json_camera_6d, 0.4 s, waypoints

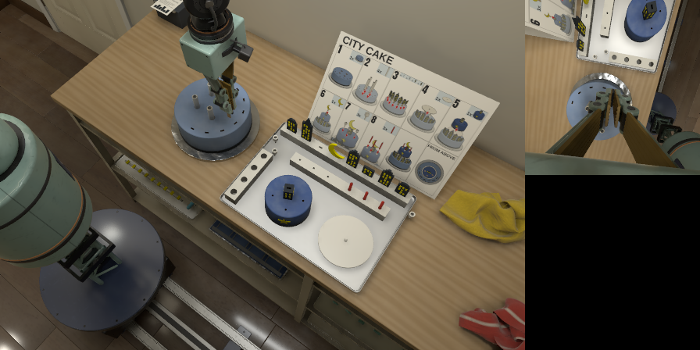R -88 -180 1039, 6 47 88, -56 75 -36, 4. Base. Camera 1044, -3 -47 -88
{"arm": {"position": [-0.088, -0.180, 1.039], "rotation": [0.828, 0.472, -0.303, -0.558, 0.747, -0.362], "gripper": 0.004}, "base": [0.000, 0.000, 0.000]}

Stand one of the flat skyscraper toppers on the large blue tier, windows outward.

{"arm": {"position": [-0.172, -0.166, 1.080], "rotation": [0.839, 0.470, -0.274, -0.544, 0.752, -0.373], "gripper": 0.006}, "base": [0.000, 0.000, 0.000]}
